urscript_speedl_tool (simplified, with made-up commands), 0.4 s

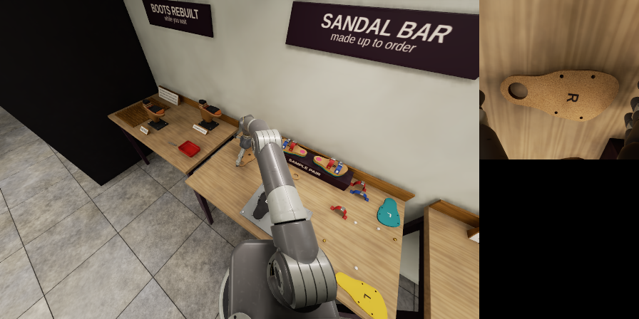R 50 854 777, 0 100 0, 53 0 85, 152, tips 0 -119 156, 30 118 160, 0 119 160, -30 119 160. Base. Camera 1701, 0 76 65, 100 0 0

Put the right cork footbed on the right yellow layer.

speedl(in_tool([0.000, 0.000, 0.047, 0.00, 0.00, 0.00]), a=5)
rq_move(0)
set_thumb([0.000, 0.000, 0.000])
set_index([0.000, 0.000, 0.000])
set_middle([0.000, 0.000, 0.000])
set_ring([0.000, 0.000, 0.000])
set_base([0.000, 0.000, 0.000])
